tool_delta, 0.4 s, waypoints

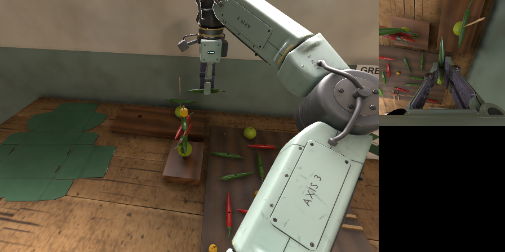R 55 284 520, 0 100 -1, -1 1 100, 12. Base. Camera 1358, 0 65 76, 100 0 0

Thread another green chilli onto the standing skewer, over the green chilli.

R557554464499499493497
